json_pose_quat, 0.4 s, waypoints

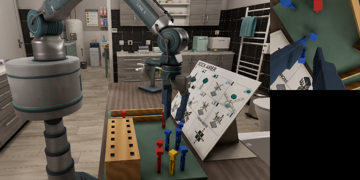R 350 -594 133, 0 1 -100, -43 90 1, 27. Base. Camera -20 -1060 413, 43 85 -31, 89 -46 -1
{"arm": {"position": [0.350, -0.594, 0.133], "rotation": [0.003, -0.223, 0.975, 0.004], "gripper": 0.027}, "base": [0.000, 0.000, 0.000]}

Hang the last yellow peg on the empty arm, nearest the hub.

{"arm": {"position": [0.282, -0.706, 0.112], "rotation": [0.000, -0.102, 0.995, 0.003]}}
